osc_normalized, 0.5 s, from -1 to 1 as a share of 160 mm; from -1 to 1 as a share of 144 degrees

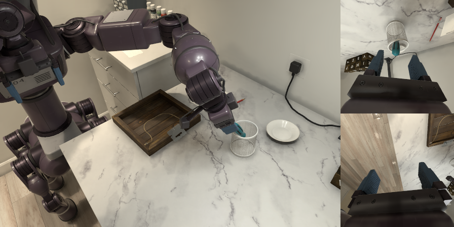R 582 13 360, 0 0 -100, 0 100 0, 94. L 843 414 181, 3 48 -88, -84 48 23, 61. Camera 1215 3 694, -65 39 -66, 58 81 -10

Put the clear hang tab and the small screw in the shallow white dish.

[0.000, -0.001, 0.000, 0.000, 0.000, 0.000, -1.00, -0.334, -0.144, -0.115, -0.063, 0.017, -0.118, -0.57]
